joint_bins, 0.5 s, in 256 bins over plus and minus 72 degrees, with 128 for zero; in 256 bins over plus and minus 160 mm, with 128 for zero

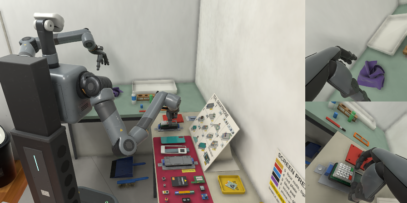R joints -24 30 30 126 56 -78 -22, 380 -473 42, 0 0 -100, 97 22 0, 18, tips 17 22 109, 26 69 109, 6 44 66, -13 42 59. L joints 91 62 -72 96 -107 74 -123, 601 78 267, 0 0 -100, -100 0 0, 96, tips 17 13 122, 29 -106 123, 6 -107 125, -18 -107 121. Torso joints 575. Base. Camera -794 -786 792, 84 30 -45, 33 -94 -2

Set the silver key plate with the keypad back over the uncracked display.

129 128 130 125 133 126 127 10 128 130 127 128 126 126 128 129 127 128 129 126 128 128 128 128 128 128 128 255 128 128 128 128 128 128 128 128 128 128 128 128 128 128 128 128
